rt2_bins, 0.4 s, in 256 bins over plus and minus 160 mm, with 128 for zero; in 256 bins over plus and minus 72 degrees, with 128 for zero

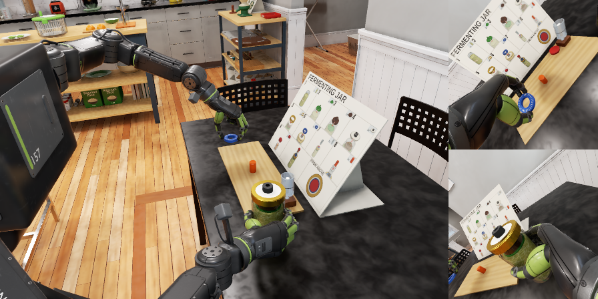R 519 20 90, 18 95 -27, 98 -19 0, 69, tips 15 5 125, 21 89 126, 4 90 125, -13 91 122, -28 87 109. L 479 404 108, 1 1 -100, -97 25 0, 42, tips 15 -19 124, 24 -76 125, 6 -76 125, -10 -41 57, -21 -40 52. Base. Camera 390 -559 610, 6 87 -50, 99 -10 -7

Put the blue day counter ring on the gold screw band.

0 128 128 128 128 128 128 110 128 128 128 128 128 128 128 128 128 128 128 128 128 128 128 135 61 161 128 128 121 182 128 128 128 128 128 128 128 128 128 127 127 128 128 127 127 128 128 128
